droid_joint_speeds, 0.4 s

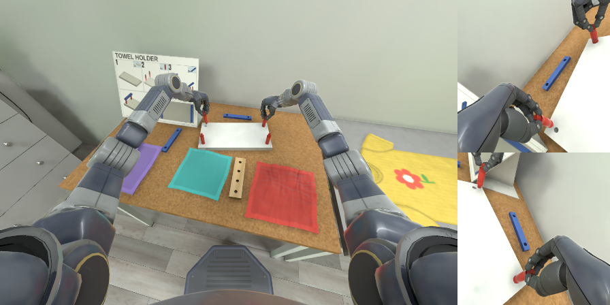R joints 21 68 -46 43 61 -62 -29, 722 -184 885, 9 4 -100, 83 55 9, 2, tips 15 36 124, 24 53 125, 6 52 123, -10 43 56, -22 42 51. L joints 16 73 -53 41 65 -60 -21, 727 125 906, 6 -6 -100, -83 56 -9, 2, tips 15 -38 124, 24 -58 126, 6 -51 124, -10 -40 65, -22 -40 58. Torso joints 519. Base. Head 0 52. Camera 108 1 1373, 62 0 -79, 0 -100 0

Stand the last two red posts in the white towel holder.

[0.01, 0.01, 0.00, 0.04, -0.01, -0.03, 0.03, 0.93, 0.000, -0.024, 0.005, 0.002, 0.014, 0.003, 0.000, 0.012, 0.000, 0.001, 0.000, -0.002, -0.001, 0.000, -0.003, -0.04, 0.06, -0.02, -0.07, -0.01, -0.14, 0.03, 0.99, 0.000, 0.000, 0.000, 0.000, 0.000, 0.000, 0.000, 0.000, 0.000, 0.000, 0.000, 0.000, -0.001, 0.000, 0.003, 0.000, 0.000, 0.000, 0.000, 0.00, 0.00]
